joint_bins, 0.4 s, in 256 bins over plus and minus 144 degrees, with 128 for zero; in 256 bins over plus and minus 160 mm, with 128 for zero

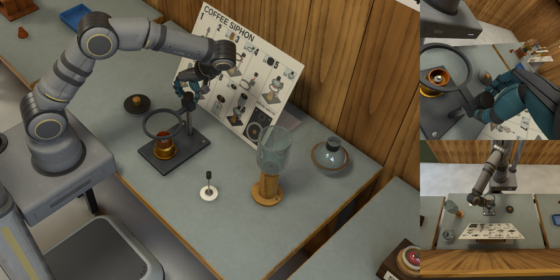R joints 19 34 -13 83 31 93 -143, 431 -118 180, 0 0 -100, -27 96 0, 37, tips 13 14 105, 18 64 106, 3 64 105. Torso joints 512. Base. Camera -213 -915 1178, 44 48 -76, 74 -68 0

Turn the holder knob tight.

128 126 127 131 131 125 132 71 129 136 127 128 122 128 128 123 128 128 128 128 128
